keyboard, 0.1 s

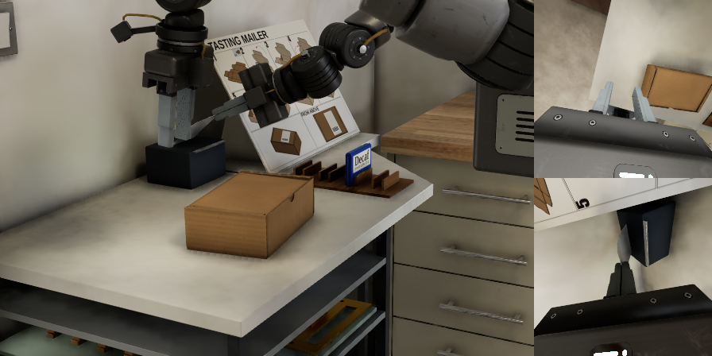R -98 351 1664, -87 40 28, 35 91 -21, 0. L -136 282 1207, -13 99 6, 42 0 91, 35. Camera 1403, -1 28 96, 100 3 0

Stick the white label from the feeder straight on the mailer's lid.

R> d2 r9 i2 j4 x1
